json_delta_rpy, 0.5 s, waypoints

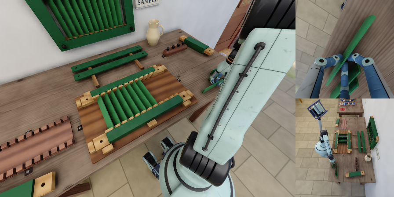R 145 -436 20, -1 0 -100, 99 -11 -1, 14, tips 0 -14 147, 13 8 147, -14 8 147. Base. Head -37 56. Camera 34 168 517, 45 -33 -83, -60 -80 0

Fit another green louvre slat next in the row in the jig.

{"arm": {"position": {"x": 0.0, "y": 0.0, "z": 4.0}, "grip": 0.00, "thumb": {"thumb_x": 0.0, "thumb_y": 13.1, "thumb_z": -7.4}, "index": {"index_x": -14.3, "index_y": -9.4, "index_z": -8.8}, "middle": {"middle_x": 15.3, "middle_y": -8.7, "middle_z": -9.8}}, "base": {"forward": 0.0, "left": -0.2, "turn_left": 0.0}, "head": {"pan": 0.1, "tilt": 0.0}}
